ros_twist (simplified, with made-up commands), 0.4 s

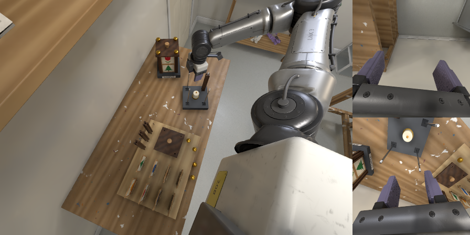R 314 -498 295, 0 -1 -100, -78 62 -1, 48. L 279 518 287, 0 0 -100, 0 100 0, 94. Base. Head -62 68. Camera 186 -50 861, 17 -33 -93, -89 -46 0

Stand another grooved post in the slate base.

right_twist: {linear: {x: 0.091, y: 0.227, z: -0.002}, angular: {x: 0.00, y: 0.00, z: 0.55}}
right_gripper: {position: 0.048}
left_twist: {linear: {x: 0.000, y: 0.000, z: 0.000}, angular: {x: 0.00, y: 0.00, z: 0.00}}
left_gripper: {position: 0.094}
cmd_vel: {linear: {x: 0.000, y: 0.000}, angular: {z: 0.000}}
head: {pan: 0.00, tilt: 0.00}
